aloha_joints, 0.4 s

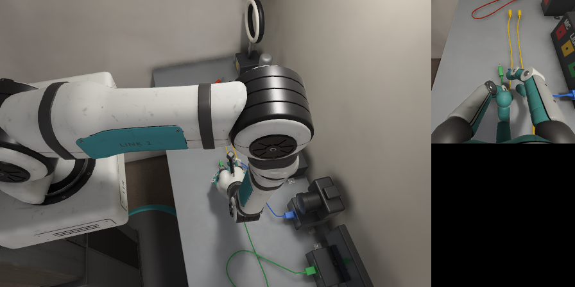R joints 13 77 107 -97 -47 138, 419 108 68, 2 74 -67, 57 -56 -60, 32, tips 0 16 124, 22 -7 147, 20 28 146, 13 -17 91, -23 -7 146. Torso joints 956. Base. Camera 291 -268 936, 11 49 -87, 97 -23 0
[0.219, 1.346, 1.871, -1.698, -0.824, 2.412, 0.20, 0.000, 0.016, 0.124, 0.022, -0.007, 0.147, 0.020, 0.028, 0.146, 0.013, -0.017, 0.091, -0.023, -0.007, 0.146, 0.956, 0.000, 0.000, 0.000]

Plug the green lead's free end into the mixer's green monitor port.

[0.179, 1.349, 1.862, -1.726, -0.823, 2.423, 0.21, 0.000, 0.019, 0.121, 0.021, -0.007, 0.147, 0.021, 0.028, 0.147, 0.013, -0.017, 0.093, -0.024, -0.007, 0.146, 0.956, 0.000, 0.000, 0.000]
